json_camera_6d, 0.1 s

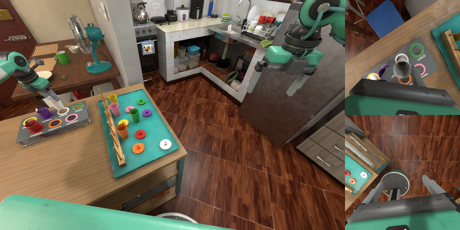R 306 -79 426, 0 69 72, 99 9 -9, 110. L -614 -88 695, 4 56 82, 97 18 -18, 46. Base. Camera 578, 0 -69 -72
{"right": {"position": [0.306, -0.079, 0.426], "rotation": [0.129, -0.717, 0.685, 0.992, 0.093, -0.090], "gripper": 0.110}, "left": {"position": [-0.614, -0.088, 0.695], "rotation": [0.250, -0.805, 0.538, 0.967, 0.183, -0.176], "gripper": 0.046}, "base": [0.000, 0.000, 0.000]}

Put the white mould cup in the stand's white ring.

{"right": {"position": [0.307, -0.079, 0.425], "rotation": [0.130, -0.716, 0.686, 0.992, 0.094, -0.089], "gripper": 0.110}, "left": {"position": [-0.614, -0.081, 0.703], "rotation": [0.250, -0.806, 0.537, 0.967, 0.184, -0.174], "gripper": 0.036}, "base": [0.000, 0.000, 0.000]}
